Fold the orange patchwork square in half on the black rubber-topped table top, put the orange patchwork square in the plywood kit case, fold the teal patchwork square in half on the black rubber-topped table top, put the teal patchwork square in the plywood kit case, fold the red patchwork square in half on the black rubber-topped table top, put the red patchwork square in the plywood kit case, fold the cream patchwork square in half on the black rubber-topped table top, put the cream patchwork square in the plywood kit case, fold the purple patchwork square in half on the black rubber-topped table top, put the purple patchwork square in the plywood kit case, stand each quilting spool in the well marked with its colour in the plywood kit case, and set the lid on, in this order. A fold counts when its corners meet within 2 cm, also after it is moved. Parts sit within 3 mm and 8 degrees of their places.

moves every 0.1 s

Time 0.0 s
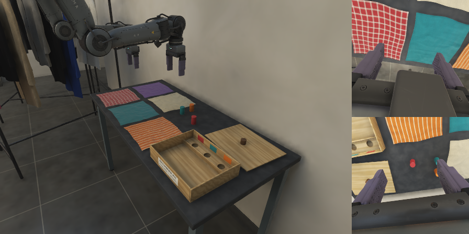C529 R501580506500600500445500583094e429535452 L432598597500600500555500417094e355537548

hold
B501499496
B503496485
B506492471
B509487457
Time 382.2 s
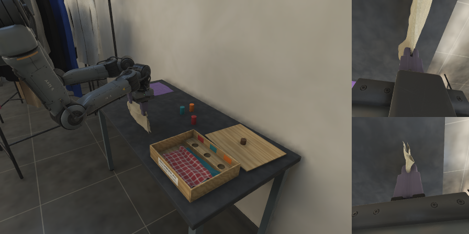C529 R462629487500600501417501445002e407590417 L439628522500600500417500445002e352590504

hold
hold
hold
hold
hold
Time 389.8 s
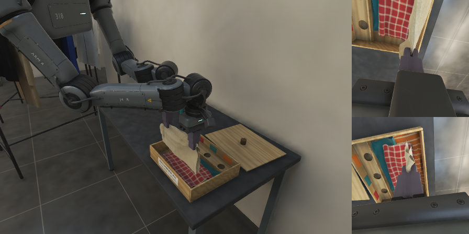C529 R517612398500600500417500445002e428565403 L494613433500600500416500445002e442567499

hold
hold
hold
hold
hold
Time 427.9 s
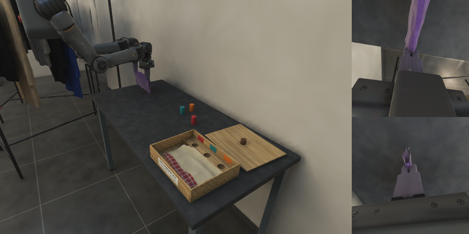C529 R449627619500600500417500445002e390582553 L421628663500600500416500445002e336582637

R479500486 L479500486
R482500488 L482500488
R486500490 L485500490501500500500
R492500495 L491500494
hold
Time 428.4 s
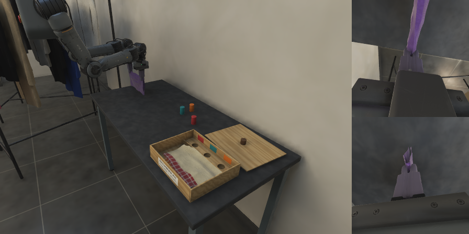C529 R441628614500600500417500445002e383587547 L413628658500600501416501445002e326587635

R501500500
R501500500
hold
hold
B499498500
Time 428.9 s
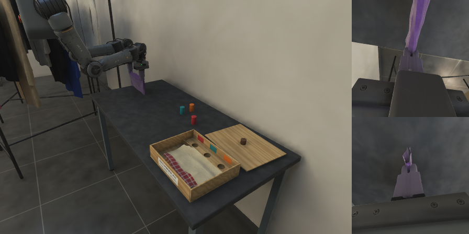C529 R441628614500600500417500445002e383587547 L413628658500600501416501445002e327587635

B498493500
B495486500
B492478500
B489471501
B487464501
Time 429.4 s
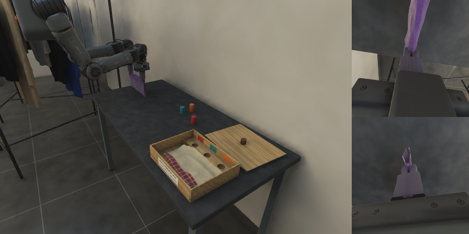C529 R444628605500600500417500445002e385587538 L415628649500600501416501445002e329587625

B485458501
B483452501
B481447501
B479443501
B478439501
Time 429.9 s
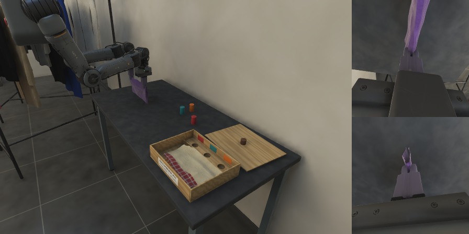C529 R451628574500600500417500444002e392587510 L422628617500600501417501445002e335587597

B477437501
B477436501
B477435501
B477435501
B477436501
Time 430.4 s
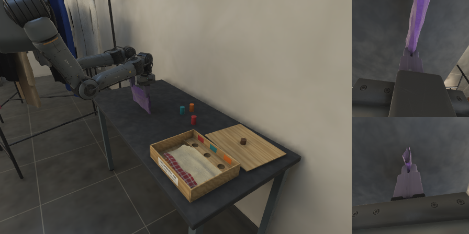C529 R460628537500600500417500444002e401587473 L431628580500600501417501444002e344587560

B477438501
B478441501
B480445501
B482450501
B484455500
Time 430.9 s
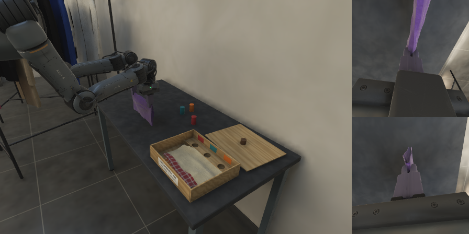C529 R468628505500600500417500444002e409587440 L438628549500600501417501444002e352587527

B486461500
B488467501
B491474501
B494482500
B496489500
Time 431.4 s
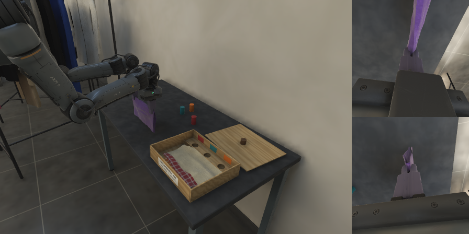C529 R472628490500600500417500444002e413587423 L442628533500600501417501444002e356587510

hold
hold
hold
hold
hold
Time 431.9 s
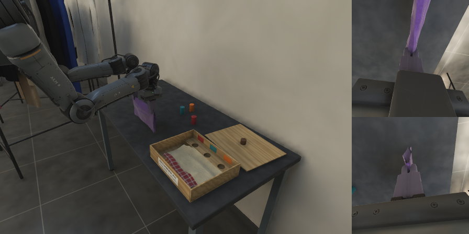C529 R471628490500600500417500444002e413587422 L442628533500600501417501444002e356587509

hold
hold
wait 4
R498505499501500499500 L499505499501500499500
R497511498502501498500 L498511498501501498500
R496514496502501497500 L496513497501501497500
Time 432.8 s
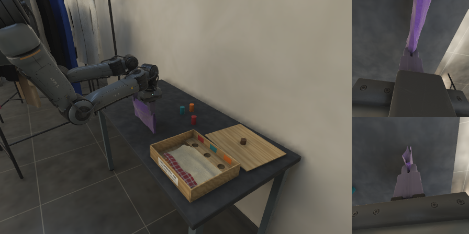C529 R471630489501600501417502444002e412588420 L442630533502600502417502444002e355588508

R496513496502501496500 L496513497502500496500
R493514496504500493500 L494514496504500493500
R490516493506500490500 L490516494506500490500
R487516491507500489500 L486516492507500489500
R487514491508500490500 L487514492507500490500
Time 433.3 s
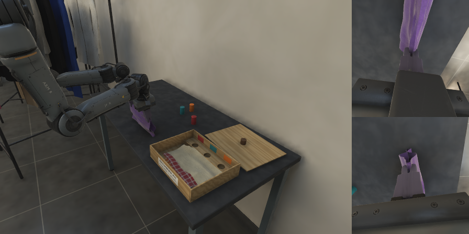C529 R466638486516598510418519446002e409592405 L437638530516598510418519446002e341592506

R489512493508500490500 L489513493507500490500
R489512493507500489500 L489513493507500489500
R487513492507500489500 L487513491507500489500
R486514491507500489500 L486514490508500489500
R486514492508500489500 L487514491508500488500e470496517
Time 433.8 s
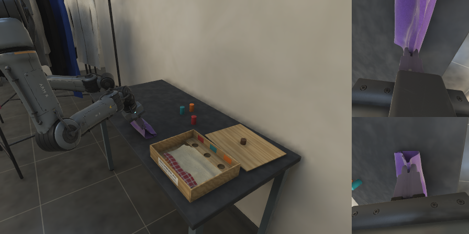C529 R459645482536591523424542450002e416590382 L430645525535591524425542450002e322593512

R486514492508499489500 L487514492507500488500
R486514490507499490500 L486513491506500490500
R486513490506500491500 L486512491506500491500
R486513491505500492500 L487512492506500492500
R487512492505500492500 L486512492506500492500
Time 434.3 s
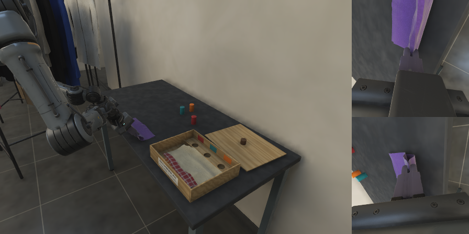C529 R452653477551579534434562456002e429583374 L423652520551579534434562456002e310590516

R488510492504500493500 L487510492504500493500
R489508492503500495500 L489508493503500495500
R489508493502500496500 L490508493503500497500
R490507493502500497500 L490508493503500497500
R491506494502500498500 L491506494
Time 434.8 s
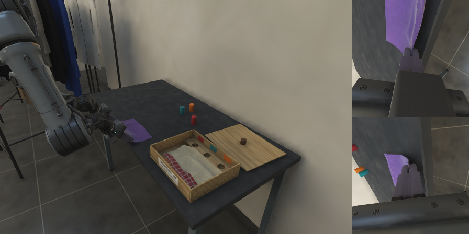C529 R446657473558571539441570460002e427584375 L417657516559571539441570461002e306590514

R493505495 L493504495
R494503497 L495503497
R495503497 L495504497
R495503497 L495503497
R496502497 L496502497
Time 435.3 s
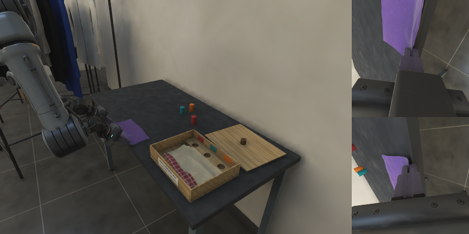C529 R442659470559571539441571461002e425585374 L413659514559571539441571461002e304590513

hold
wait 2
L500500500
R500500500500500500518 L500500500500500500518
hold
R500501500 L500501500
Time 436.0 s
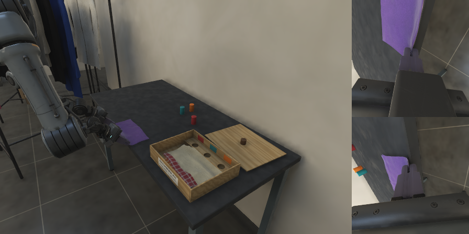C529 R442660470559571539441571461002e425585374 L413660514559571539441571461003e303590513

hold
hold
hold
R500500500500500500520 L500500500500500500520
hold
